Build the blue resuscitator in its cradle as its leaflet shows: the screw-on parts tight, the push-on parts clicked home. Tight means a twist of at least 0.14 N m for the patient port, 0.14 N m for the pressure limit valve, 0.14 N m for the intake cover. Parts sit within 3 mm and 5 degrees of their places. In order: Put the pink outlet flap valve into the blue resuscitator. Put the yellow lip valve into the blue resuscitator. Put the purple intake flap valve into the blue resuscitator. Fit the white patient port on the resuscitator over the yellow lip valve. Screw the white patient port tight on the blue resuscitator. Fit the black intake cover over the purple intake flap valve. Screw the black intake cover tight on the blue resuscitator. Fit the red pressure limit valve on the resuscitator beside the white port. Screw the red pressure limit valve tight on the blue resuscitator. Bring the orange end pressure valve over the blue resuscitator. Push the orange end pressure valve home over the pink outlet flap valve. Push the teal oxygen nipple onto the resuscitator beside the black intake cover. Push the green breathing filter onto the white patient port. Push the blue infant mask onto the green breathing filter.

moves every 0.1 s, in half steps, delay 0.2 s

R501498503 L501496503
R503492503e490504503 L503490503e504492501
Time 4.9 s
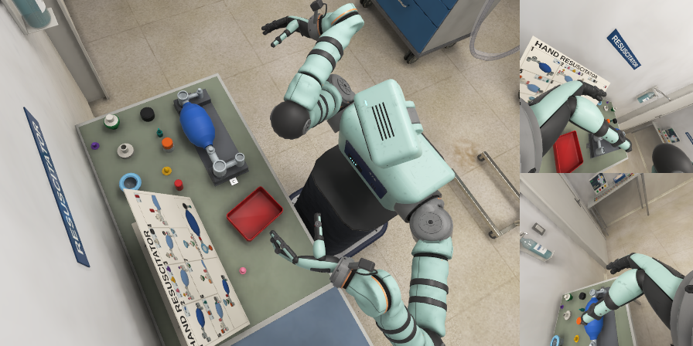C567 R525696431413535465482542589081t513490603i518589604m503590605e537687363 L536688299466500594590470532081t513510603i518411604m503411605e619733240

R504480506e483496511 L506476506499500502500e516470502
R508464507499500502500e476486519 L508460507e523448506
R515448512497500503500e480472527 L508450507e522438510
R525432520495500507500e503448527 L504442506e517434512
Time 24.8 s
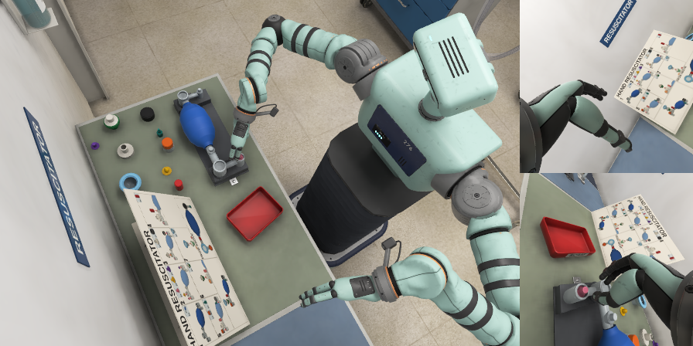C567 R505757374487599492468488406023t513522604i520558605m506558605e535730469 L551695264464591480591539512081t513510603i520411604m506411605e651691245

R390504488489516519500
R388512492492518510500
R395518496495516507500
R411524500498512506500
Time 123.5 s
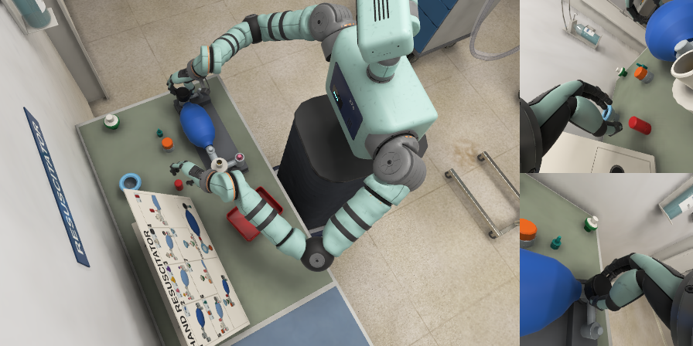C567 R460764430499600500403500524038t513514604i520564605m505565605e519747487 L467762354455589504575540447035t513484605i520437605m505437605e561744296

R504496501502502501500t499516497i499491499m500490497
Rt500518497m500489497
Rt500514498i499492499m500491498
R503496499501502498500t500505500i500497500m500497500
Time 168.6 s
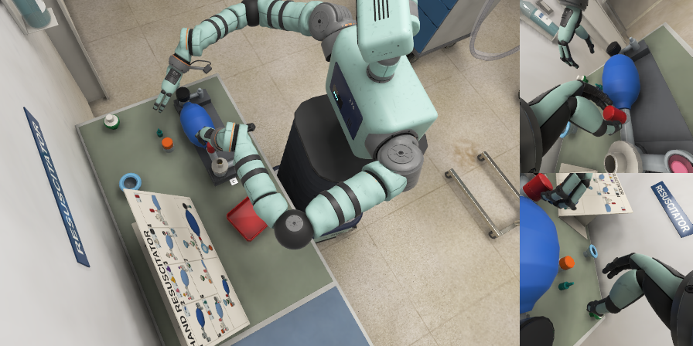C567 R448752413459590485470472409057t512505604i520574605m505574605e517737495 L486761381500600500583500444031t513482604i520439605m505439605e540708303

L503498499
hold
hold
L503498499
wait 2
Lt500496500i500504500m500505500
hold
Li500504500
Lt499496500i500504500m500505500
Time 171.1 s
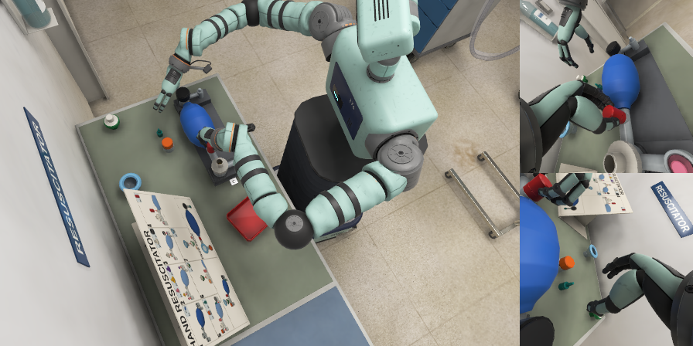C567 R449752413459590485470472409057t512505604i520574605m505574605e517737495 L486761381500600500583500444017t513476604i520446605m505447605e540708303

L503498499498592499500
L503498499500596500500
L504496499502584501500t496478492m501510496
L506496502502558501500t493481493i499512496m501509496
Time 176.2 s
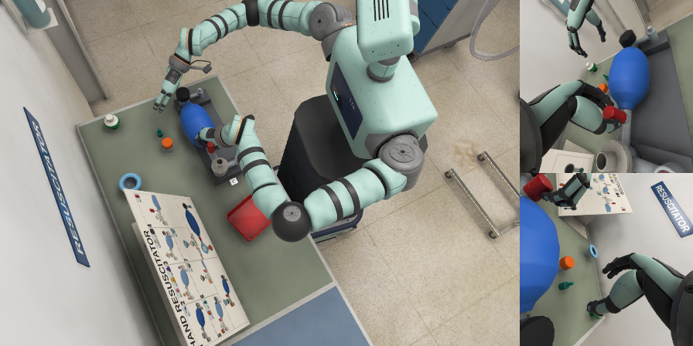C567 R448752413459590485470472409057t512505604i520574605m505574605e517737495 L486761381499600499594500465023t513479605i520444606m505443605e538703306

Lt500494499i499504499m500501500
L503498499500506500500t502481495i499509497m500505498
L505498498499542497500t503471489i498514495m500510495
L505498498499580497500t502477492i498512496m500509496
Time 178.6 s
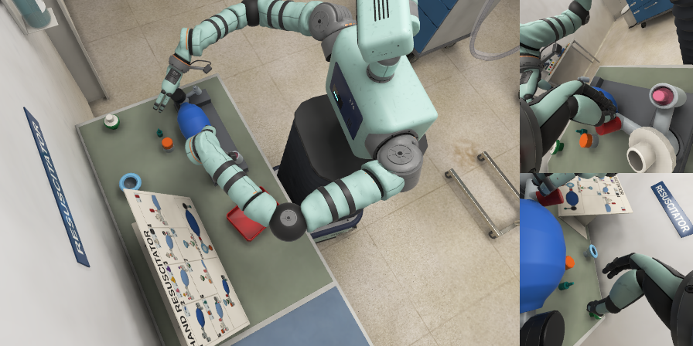C567 R448752413459590485470472409057t512505604i520574605m505574605e517737495 L486761381499600500504500400000t513464604i520454605m505451604e538712308

Lt499512500
Li499498500
Lt500501500
Lt500498500
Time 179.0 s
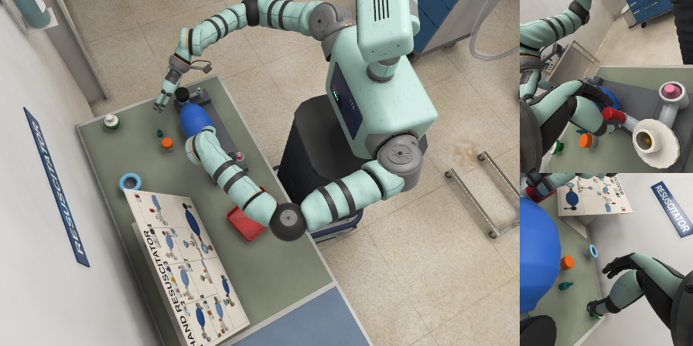C567 R449752413459590485470472409057t512505604i520574605m505574605e517737495 L486761381499600500504500400031t513483604i520440605m505439606e538712308

hold
hold
hold
L503498499500502500500t500499500
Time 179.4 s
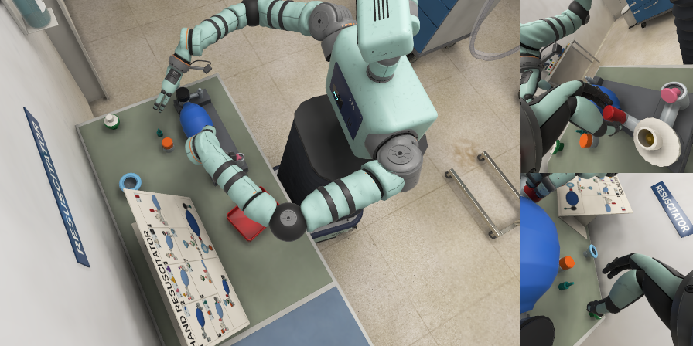C567 R448752413459590485470472409057t512505604i520574605m505574605e517737495 L486761381499600500504500400032t513484604i520439605m505439606e538712308

L503498499500504500500
hold
L503496499500494500500
L503496497500456500500
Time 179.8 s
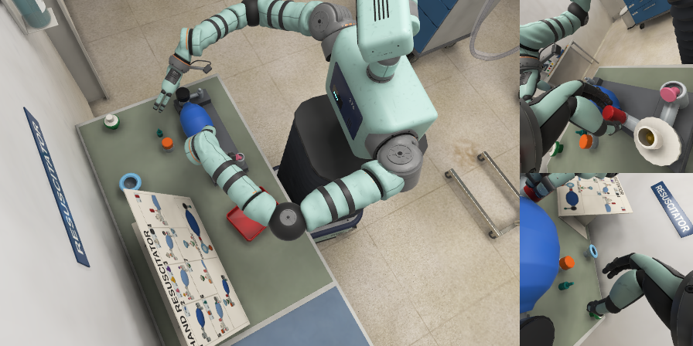C567 R448752413459590485470472409057t512505604i520574605m505574605e517737495 L486761381499600500502500400031t513483604i520439605m505439606e538712309

L503496497500416500500
L505496498500402500500
L504494499502402501500e501452492
L504496501502400501500
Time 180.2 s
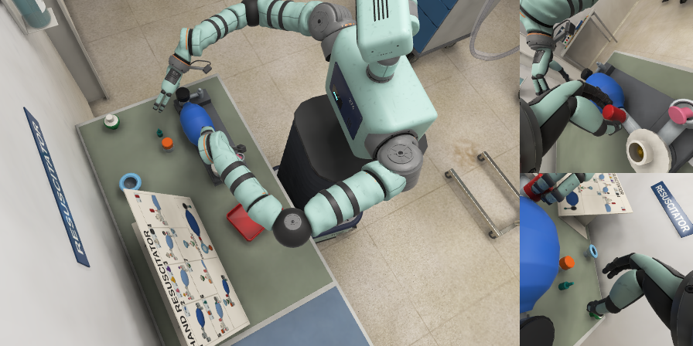C567 R448752413459590485470472409057t512505604i520574605m505574605e517737495 L486761381500600499543499410031t513483604i520439605m505439606e539708304

L502496501502400501500
L500494500501432503500
L501494498501472503500
hold
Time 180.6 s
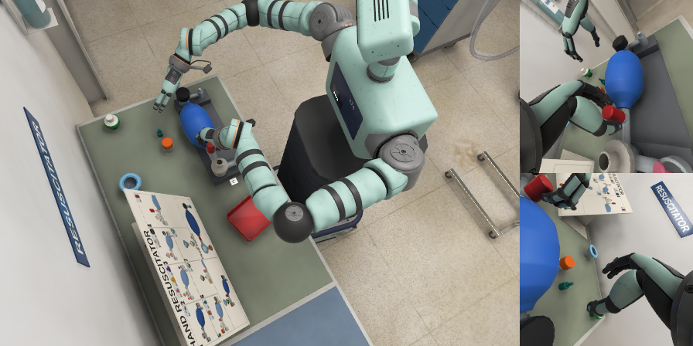C567 R449752413459590485470472409057t512505604i520574605m505574605e517737495 L486761381500600500592500460031t513483604i520439605m505439606e539700305

hold
L501498498t500498500i500502500m500502500
L500500500t500495500i500505500m500506500
hold
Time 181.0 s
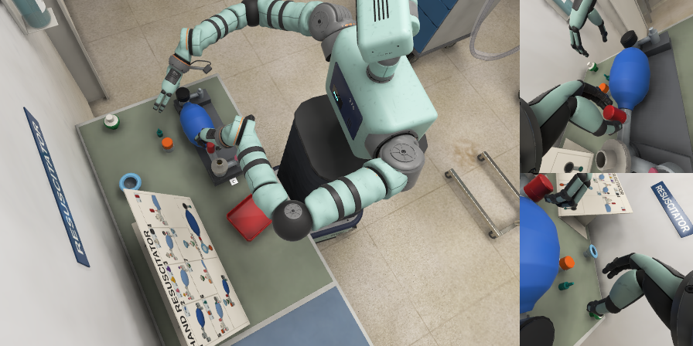C567 R449752413459590486470472409057t512505604i520574605m505574605e517737495 L486761381499600500594501466031t513483604i520439605m505439606e538700306

L503498499498500499500t500495500i500505500m500506500
Lt500498500i500505500m500506500
Lt499501500i500505500m500506500
Lt500494498i500503499m500503498
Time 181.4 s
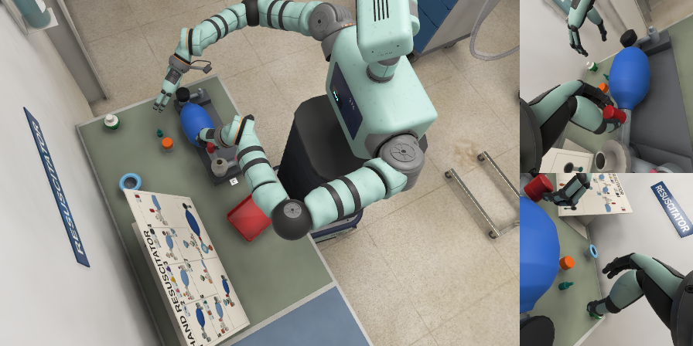C567 R449752413459590485470472409057t512505604i520574605m505574605e517737495 L486761381500600500594500466021t513478605i520444606m505445606e538700306

L504498499500508500500t501480494i499508497m499508496
L505498498501542498500t503468487i498513495m499513493
L503498497501578498500
L503498497500596500500t502470487i498516494m500515493
L503496499502598501500t499469485i498518493m500516492
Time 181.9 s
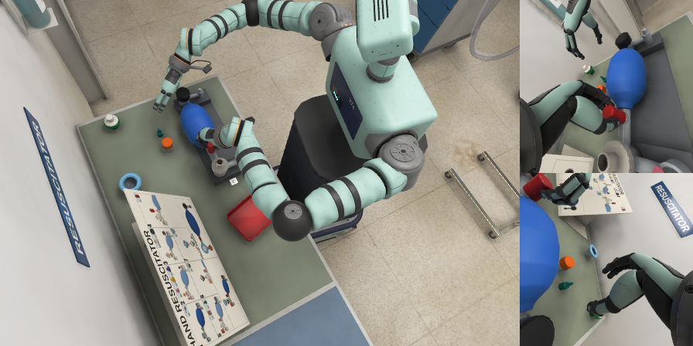C567 R448752413459590485470472409057t512505604i520574605m505574605e517737495 L486761381501600499588499453017t514476604i520446605m505447605e539700305

L504496501502600501500t495471486i498520492
L508496503502600501500t491471486m500513493
L509496503503570499500t487473487i497521492
Lt483474488m501508495
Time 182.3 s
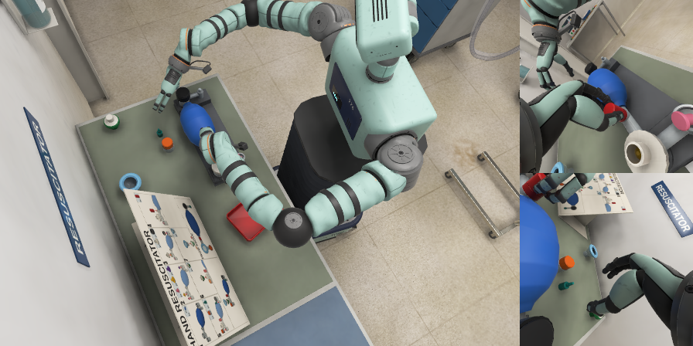C567 R448752413459590486470472409057t512505604i520574605m505574605e517737496 L485761380501600499535499407012t526472603i521444606m504451604e539706304

Lt481474488
Lt479474487
L504496499500500500500
Lt478474487i494520492
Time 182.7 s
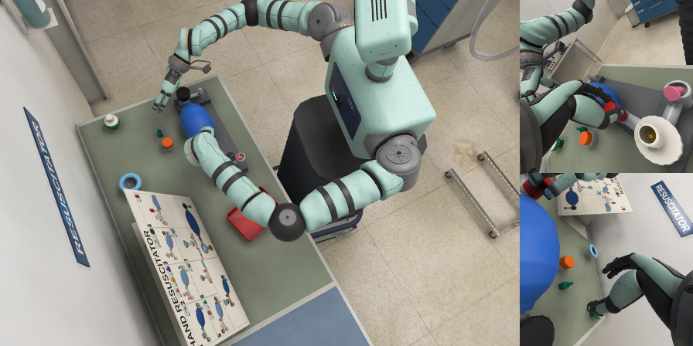C567 R448752413459590485470472409057t512505604i520574605m505574605e517737496 L485761381501600501507501400008t530470602i523445605m503454603e538711308

hold
hold
L503498499500500500500
hold
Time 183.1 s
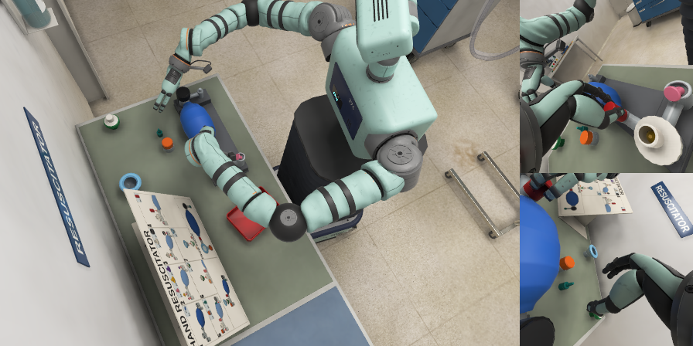C567 R449752413459590485470472409057t512505604i520574605m505574605e517737496 L485761381500600501508501400008t530470602i521444606m503454603e538711308

hold
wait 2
L503496499500500500500
hold
L504496499
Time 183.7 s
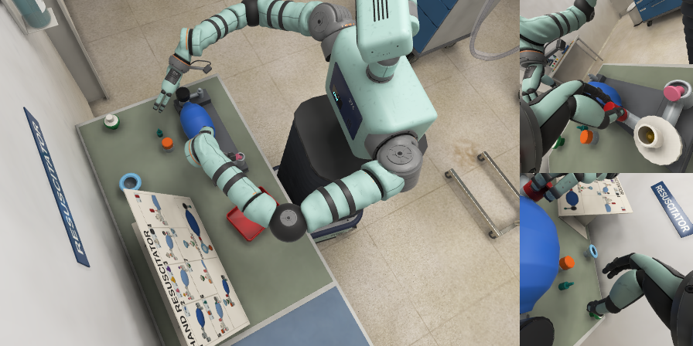C567 R448752413459590485470472409057t512505604i520574605m505574605e517737496 L485762381500600502509502400008t529470602i521444606m503454603e538711308

hold
Lt487481492i498514496m501506497
Lt496496499i500504499m500501499
Lt500501500i500499500m500499500
Lt499502500i499499500m500498500
Lt499502500i499498500m500497500
Lt498503500i500498500m500496500
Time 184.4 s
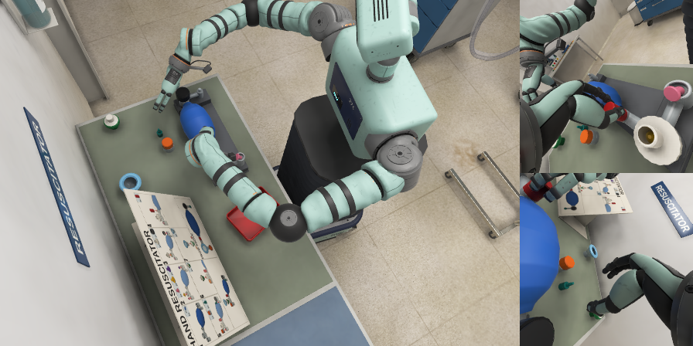C567 R448752413459590485470472409057t512505604i520574605m505574605e517737496 L485762381500600502509502400010t530470602i522442606m503453604e538711308

Lt495509502i500494500m500489501
Lt492512502m500486501
Lt486511502i499497499m502487501
Lt487505501i499501499m502494501
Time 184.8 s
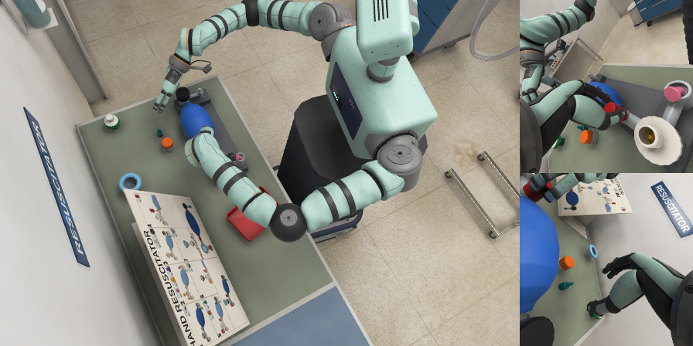C567 R448752413459590485470472409057t512505604i520574605m505574605e517737496 L485762381500600502509502400017t529474602i521439606m503449604e538711308

Lm502499501
Lt495499500i500502500
hold
hold
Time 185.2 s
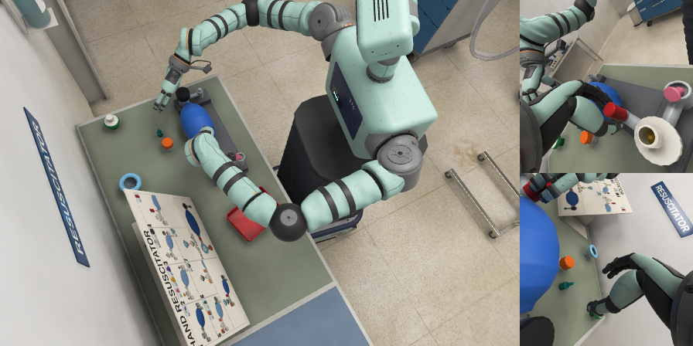C567 R448752413459590485470472409057t512505604i520574605m505574605e517737495 L485762381500600502509502400034t515484604i520437605m505437605e538711308

L507496498498506499500m500501500
L511496500496510499500
L508496501498508499500
L504496499500496500500
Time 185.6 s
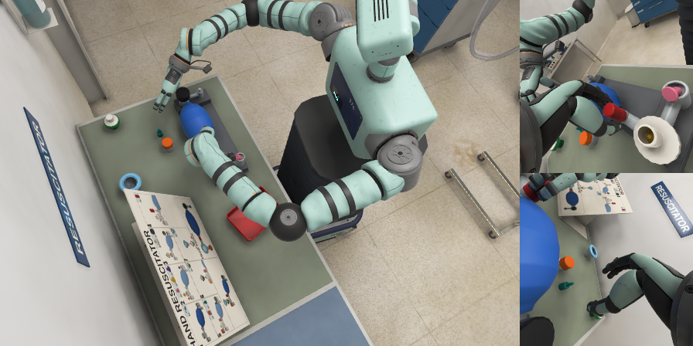C567 R449752413459590485470472409057t512505604i520574605m505574605e517737495 L485761381501600501506501400031t513483604i520439605m505439605e538711308

L504496499499458502500
L507494498497422503500
L509494499497408501500
L508494501497406501500
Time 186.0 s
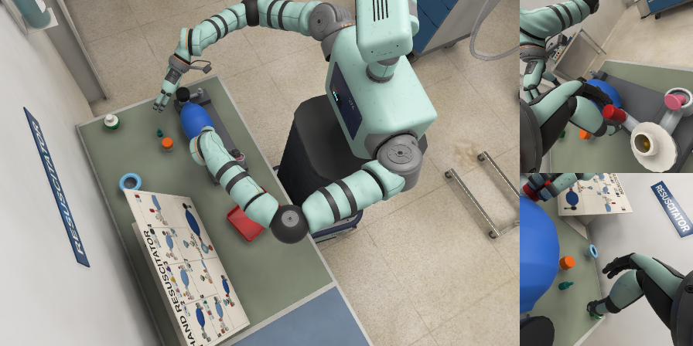C567 R448752413459590485470472409057t512505604i520574605m505574605e517737495 L486761381500600499525499403031t513483604i520439605m505439605e538709306

L506494500499406502500
L504494501501404503500
L502494501501432503500
L500494500501470503500
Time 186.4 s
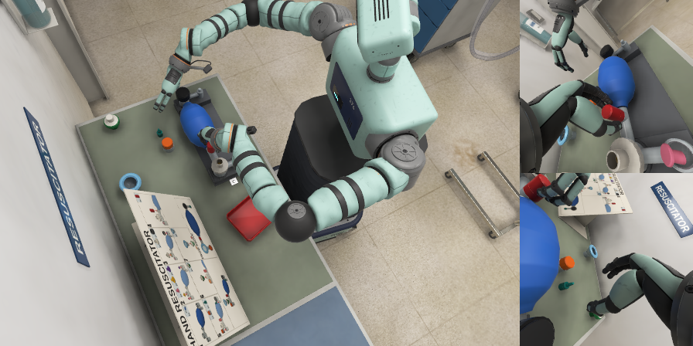C567 R449752413459590485470472409057t512505604i520574605m505574605e517737495 L487761381501600498587498451031t513483604i520439605m505439606e538695306

hold
hold
L499500497i500501500m500502500
L495504496t499496500i500505500m500506500
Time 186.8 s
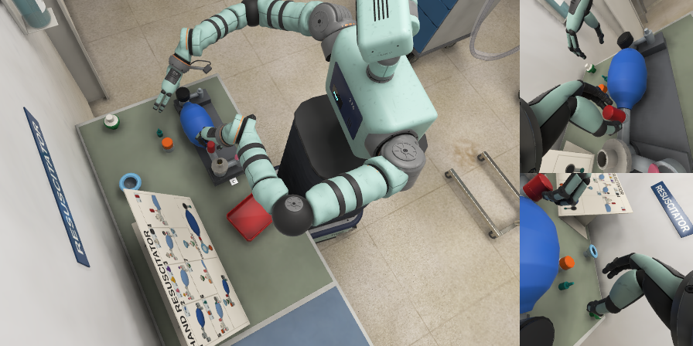C567 R448752413459590485470472409057t512505604i520574605m505574605e517737495 L487760381500600499593499463031t513483604i520439605m505439606e537695307

L497502497
Lt500496500i500505500m500506500
Lt500496500i500505500m500506499
Li500505500m500506499
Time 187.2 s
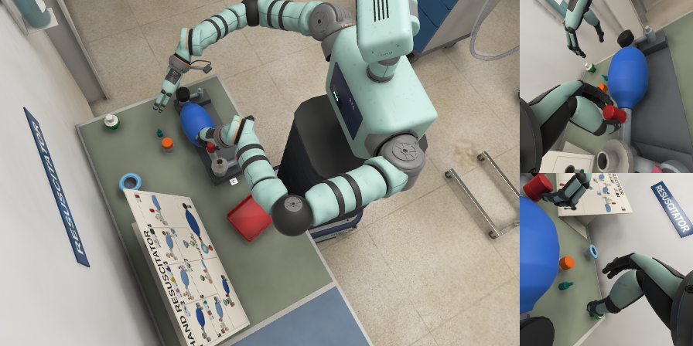C567 R448752413459590485470472409057t512505604i520574605m505574605e517737495 L486761381500600498593499462024t512480604i520443605m505444606e537695307

Lt500501500i499500500m500501500
L503498499500508500500t501488497i499505498m500506497
L504498499501542498500t503475491i498511496m499511495
L504498499501578498500t504467485i498516494m499516492
L503498499500594500500t503469486
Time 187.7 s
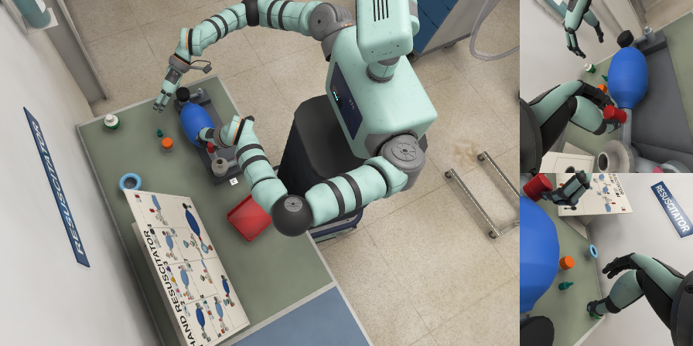C567 R448752413459590485470472409057t512505604i520574605m505574605e517737495 L486761381500600498590499456019t513478604i520445605m505447605e538696306

L503496499499596502500t500470486i498518493m500516492e505558491
L506496502501596503500t496471487
L506496502502598501500t492471487i497520493m501512494
L508496503502572501500t489472487
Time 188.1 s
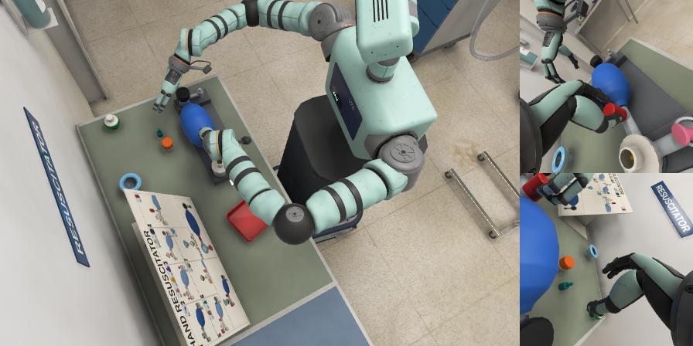C567 R448752413459590486470472409057t512505604i520574605m505574605e517737495 L485762380500600498550498413014t522474603i520444605m504451604e539701304

L510496501502534501500
Lt483474487i498522491m501506496
Lt481474487
L507496498500500500500
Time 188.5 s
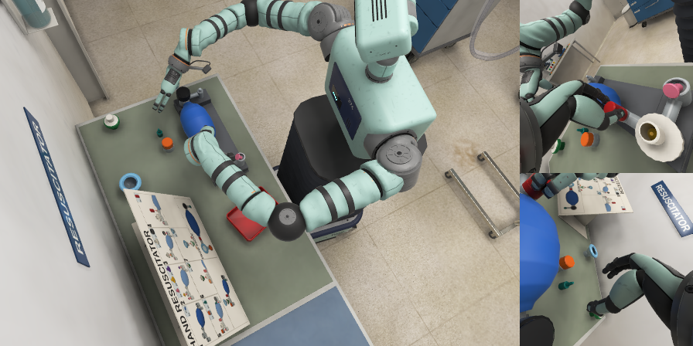C567 R448752413460590485470472409057t512505604i520574605m505574605e517737496 L485761381499600500503500400009t528471602i518443605m504455603e537710308

Lt479474486
hold
L506496500
hold
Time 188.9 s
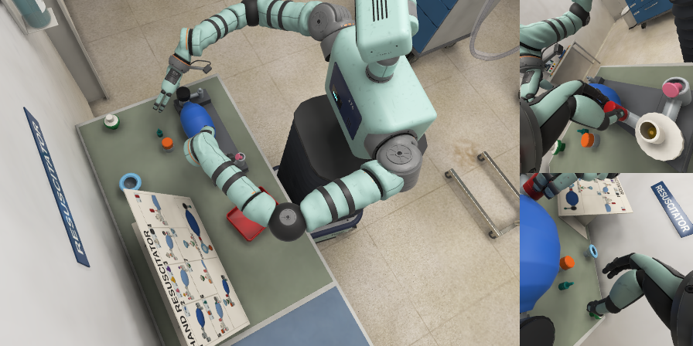C567 R448752413459590485470472409057t512505604i520574605m505574605e517737496 L485761381498600501503501400010t528471602i517443605m504455603e538711308

L503496499500500500500
hold
L504496499
hold
L503496499500500500500
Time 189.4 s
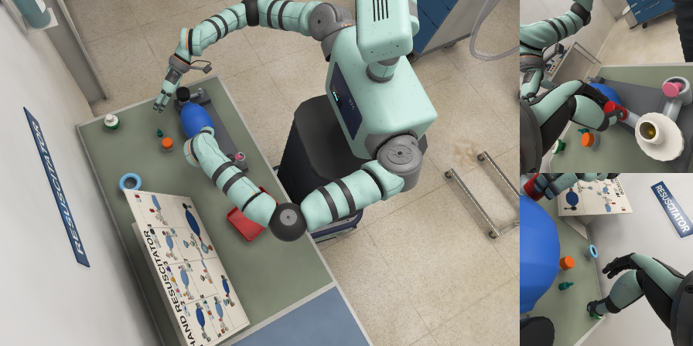C567 R449752413459590485470472409057t512505604i520574605m505574605e517737496 L485761381498600502504502400010t526472602i517443605m504455603e538711308

hold
Lm501505497
L504496499
Lt488480492i500518494m500504498
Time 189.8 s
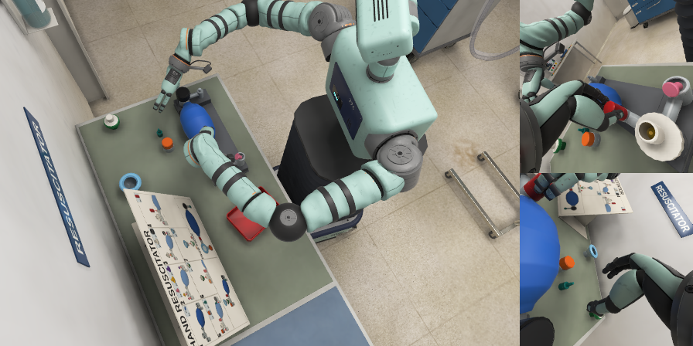C567 R448752413459590485470472409057t512505604i520574605m505574605e517737496 L484761380498600502504502400010t526472602i517443605m504454604e538711308

Lt495494499i501505499m500501499
Lt500501500i500499500m500499500
Lt500501500i499499500m500498500
Lt499502500i499498500m500497500
Lt498502500i499498500m500496500
Lt495507501i500494500m500489501
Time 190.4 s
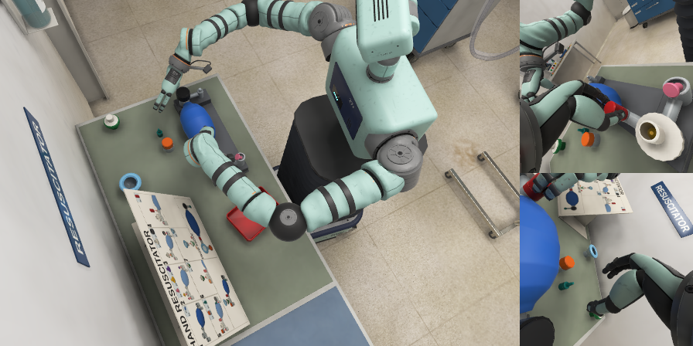C567 R448752413459590485470472409057t512505604i520574605m505574605e517737496 L484761380498600502504502400014t528474603i518441606m504454604e538711308

Lt492509501i501495499m501485501
Lt487508502i502497500m501485501
Lt490504501i502501500m501493501
Li502503500m501499501
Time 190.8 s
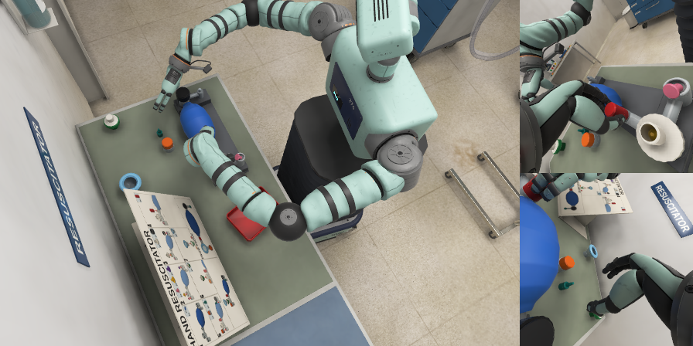C567 R449752413459590485470472409057t512505604i520574605m505574605e517737496 L485761381498600502504502400029t522481603i518436605m504442604e537711308

Lt497499500
hold
hold
Rt500505500i500497500m500497500 L508486501498504499500t499502500i500498500m500498500
Ri500495500m500495500 L512474502496508499500
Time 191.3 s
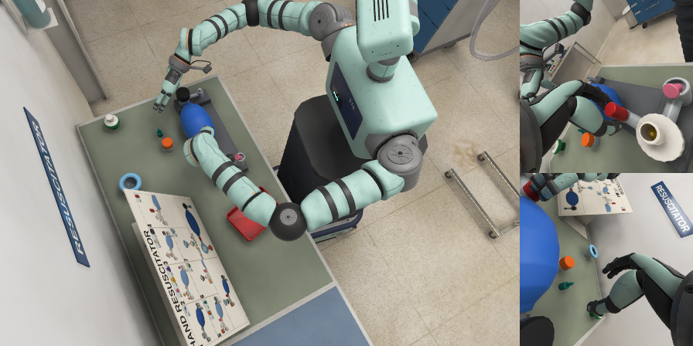C567 R448752413459590485470472409057t512505604i520574605m505574605e517737495 L485761381499600502504502400032t513483604i520439605m505438605e537711308

L508464501
R503498497t501505500i499499500m500498500 L503458497499502502500t500501500
R504506482500498500500t501513499i499495499m500495499 L498462489500500511500
R504514465t500501500i500499500m500499500 L492468476503496520500
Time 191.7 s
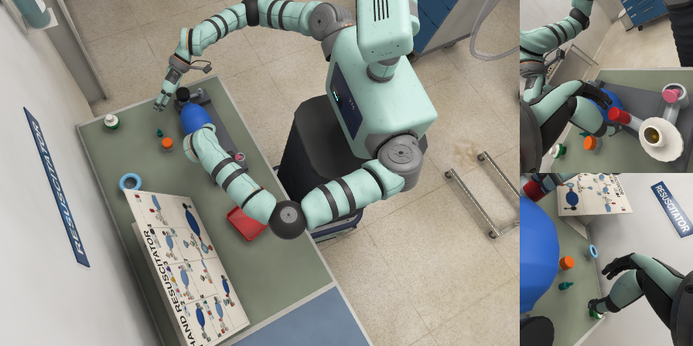C567 R448752413459590485470472409049t512509604i520570605m505570605e517737495 L486757381499600500500500400035t513484604i520437605m506437606e537708308

R505518451498496499500t500498500 L480466455506494530500
R505520444498494499500 L468460435506492536500
R506518447497494501500 L462460427502492535500
R507516451497494501500 L460464426501492528500
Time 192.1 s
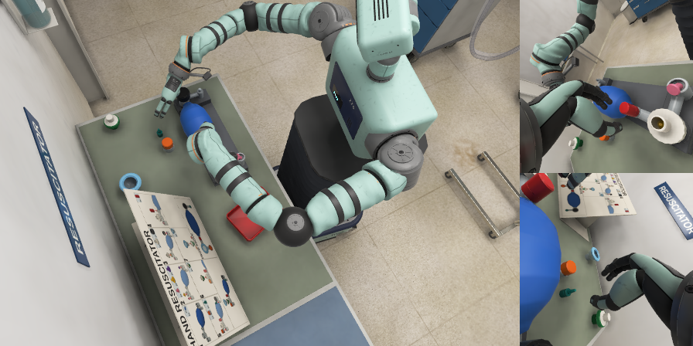C567 R449756405460590484472471408043t513512604i520568605m505568605e514740488 L481748374481598502503503400035t513485604i520437605m506436606e542705299

R507514458497496501500 L464466434501494522500
R507512462498496499500 L470472441500496517500e516496480
R507508469 L478478450500498513500
R505506474498498499500 L486482461500498511500
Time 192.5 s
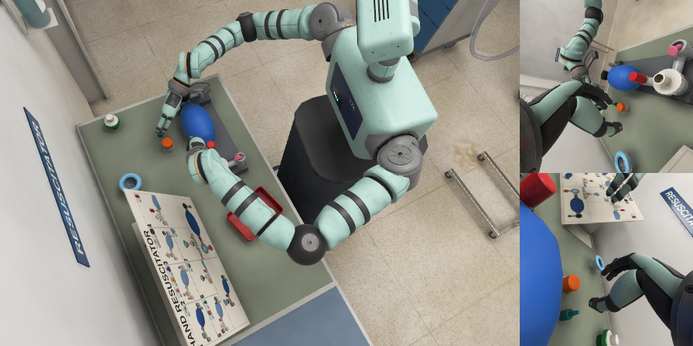C567 R450760395461590481475470408045t513511604i520569605m505568605e513743483 L473741360463593502507505400035t513485604i520437605m506436606e547705293

R505504485 L493488478
R504498495
R502496501
hold
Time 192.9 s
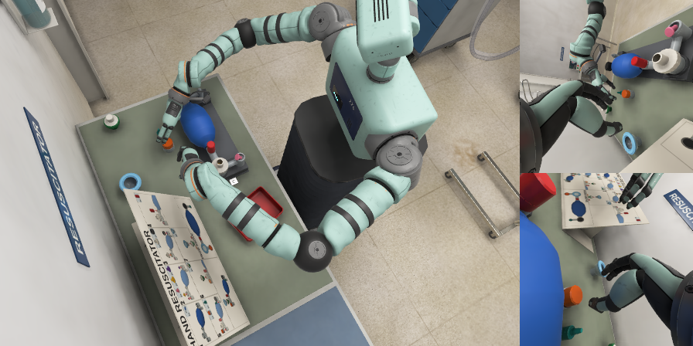C567 R450762390462590479477469408045t513511604i520569605m505568605e512745479 L469738351456590502508506400035t513485604i520437605m506436606e549705290

hold
hold
R502496501
R501496503
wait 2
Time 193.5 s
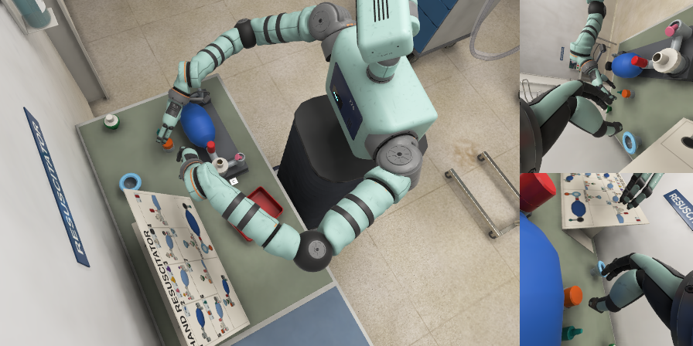C567 R450762390462590479477469408045t513511604i520569605m505568605e512745479 L469738351456590502508506400035t513485604i520437605m506436606e549705290

hold
R500508500506500489500
R500520500513500477500
R499522497518500468500
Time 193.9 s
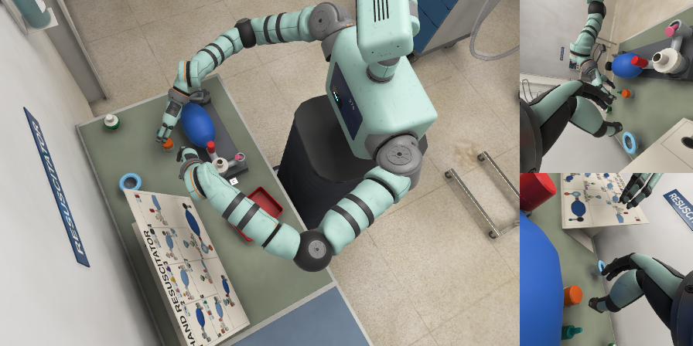C567 R450762390463591480477470408045t513511604i520569605m505568605e512745479 L469738351456590502508506400035t513485604i520437605m506436606e549705290

R499522497519500464500
R498520499518500466500
R498522499517500470500
R500526500511500481500
